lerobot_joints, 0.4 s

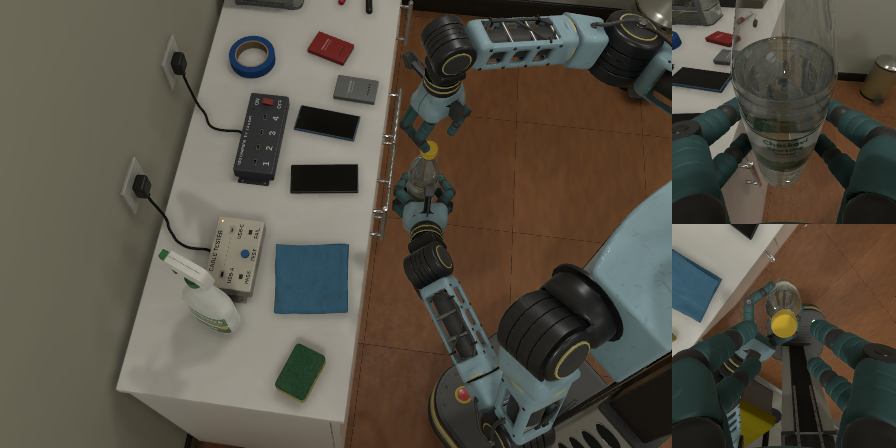R joints 91 -6 -73 65 84 -106 161, 464 89 318, 0 -1 -100, -1 -100 1, 41, tips 19 -29 131, 19 29 131, -19 29 131, -19 -29 131. L joints -22 8 -7 123 44 -42 48, 459 92 128, 73 -57 -38, -62 -79 0, 50, tips 18 33 131, 19 -34 131, -19 -35 131, -19 33 131. Torso joints 759. Camera 22 589 1314, 36 -23 -90, -58 -81 -2
{"right_j1.pos": 91.4, "right_j2.pos": -6.3, "right_j3.pos": -73.5, "right_j4.pos": 65.3, "right_j5.pos": 84.1, "right_j6.pos": -105.6, "right_j7.pos": 161.3, "right_grip.pos": 37, "right_thumb_x.pos": 18.6, "right_thumb_y.pos": -28.9, "right_thumb_z.pos": 131.3, "right_index_x.pos": 18.6, "right_index_y.pos": 28.8, "right_index_z.pos": 131.3, "right_middle_x.pos": -18.6, "right_middle_y.pos": 28.8, "right_middle_z.pos": 131.3, "right_ring_x.pos": -18.6, "right_ring_y.pos": -28.8, "right_ring_z.pos": 131.3, "left_j1.pos": -21.5, "left_j2.pos": 8.1, "left_j3.pos": -7.3, "left_j4.pos": 123.1, "left_j5.pos": 44.0, "left_j6.pos": -42.3, "left_j7.pos": 47.8, "left_grip.pos": 45, "left_thumb_x.pos": 18.5, "left_thumb_y.pos": 32.7, "left_thumb_z.pos": 130.8, "left_index_x.pos": 18.6, "left_index_y.pos": -33.7, "left_index_z.pos": 131.2, "left_middle_x.pos": -18.6, "left_middle_y.pos": -34.6, "left_middle_z.pos": 131.1, "left_ring_x.pos": -18.6, "left_ring_y.pos": 32.8, "left_ring_z.pos": 131.2, "t1.pos": 758.9}

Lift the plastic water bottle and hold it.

{"right_j1.pos": 90.5, "right_j2.pos": -5.9, "right_j3.pos": -74.0, "right_j4.pos": 66.0, "right_j5.pos": 83.6, "right_j6.pos": -104.9, "right_j7.pos": 161.9, "right_grip.pos": 28, "right_thumb_x.pos": 18.6, "right_thumb_y.pos": -23.8, "right_thumb_z.pos": 131.3, "right_index_x.pos": 18.6, "right_index_y.pos": 23.8, "right_index_z.pos": 131.3, "right_middle_x.pos": -18.6, "right_middle_y.pos": 23.8, "right_middle_z.pos": 131.3, "right_ring_x.pos": -18.6, "right_ring_y.pos": -23.8, "right_ring_z.pos": 131.3, "left_j1.pos": -21.5, "left_j2.pos": 8.3, "left_j3.pos": -7.3, "left_j4.pos": 123.2, "left_j5.pos": 44.2, "left_j6.pos": -42.3, "left_j7.pos": 47.8, "left_grip.pos": 32, "left_thumb_x.pos": 18.6, "left_thumb_y.pos": 25.8, "left_thumb_z.pos": 129.8, "left_index_x.pos": 18.6, "left_index_y.pos": -21.0, "left_index_z.pos": 129.2, "left_middle_x.pos": -18.6, "left_middle_y.pos": -21.9, "left_middle_z.pos": 129.2, "left_ring_x.pos": -18.6, "left_ring_y.pos": 19.9, "left_ring_z.pos": 129.2, "t1.pos": 759.0}
